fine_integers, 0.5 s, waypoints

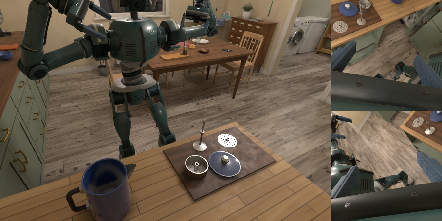R 312 -213 497, 19 84 -51, 79 -44 -43, 110. L 254 229 445, 49 -56 -67, -70 -71 9, 110. Base. Camera 1087 -359 637, -73 39 -57, 46 89 3
31198,-21324,49673,-20176,-8865,-7399,11000,25412,22912,44536,23979,-9255,10095,11000,0,0,0

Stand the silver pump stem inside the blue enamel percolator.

31197,-21225,49714,-20185,-8873,-7393,11000,25414,23008,44532,23966,-9247,10094,11000,6030,7619,0
